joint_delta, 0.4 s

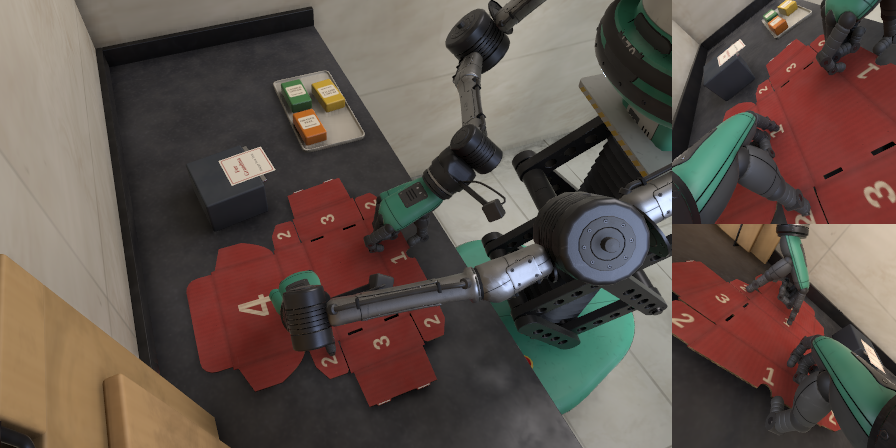R joints 45 14 -72 100 1 -77 64, 458 87 24, 12 2 -99, 97 20 12, 29, tips 18 16 107, 16 76 107, 6 44 75, -10 40 66, -21 39 60. L joints 68 16 -42 25 80 -80 -80, 605 193 14, -13 2 -99, -21 98 5, 73, tips 15 12 123, 13 -108 122, 6 -43 74, -10 -40 66, -21 -39 60. Torso joints 248. Base. Camera 631 571 743, -9 -61 -79, -99 15 0

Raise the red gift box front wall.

R558474545498560454455485t499504497i500500500m500500500r500500500l500500500 L535455486397485511465496t500500500i504508503m500500500r500500500l500500501
